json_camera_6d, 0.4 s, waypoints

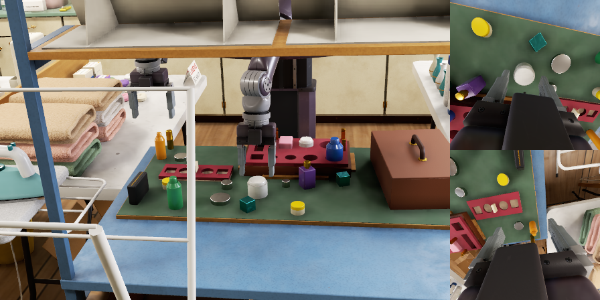R -199 -103 1641, 6 91 41, -98 -1 17, 94. L 82 53 1518, 2 97 24, -98 -2 17, 64. Base. Camera 750, -6 -91 -40
{"right": {"position": [-0.199, -0.103, 1.641], "rotation": [-0.163, 0.409, -0.898, -0.985, -0.014, 0.172], "gripper": 0.094}, "left": {"position": [0.082, 0.053, 1.518], "rotation": [-0.172, 0.243, -0.955, -0.985, -0.019, 0.173], "gripper": 0.064}, "base": [0.000, 0.000, 0.000]}

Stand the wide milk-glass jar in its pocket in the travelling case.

{"right": {"position": [-0.198, -0.103, 1.641], "rotation": [-0.163, 0.408, -0.898, -0.985, -0.014, 0.172], "gripper": 0.094}, "left": {"position": [0.083, 0.079, 1.529], "rotation": [-0.172, 0.241, -0.955, -0.985, -0.020, 0.172], "gripper": 0.064}, "base": [0.000, 0.000, 0.000]}
